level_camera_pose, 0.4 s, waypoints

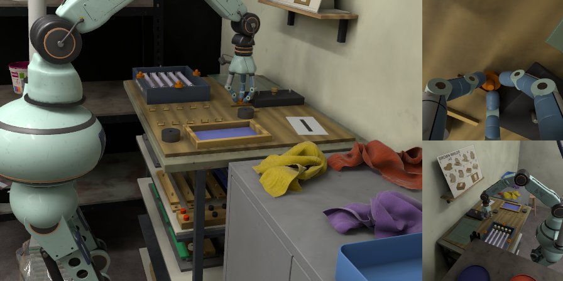R 118 461 1566, 0 100 -1, 94 0 35, 21, tips 0 -18 146, 16 9 147, -16 9 146. Base. Camera 495, 1 37 93, 100 -3 0
R529615641500600499594500535021t500500500i500500500m500500500 B500500500

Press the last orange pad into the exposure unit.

R529615641500600499594500534012t500505500i496498500m504498500
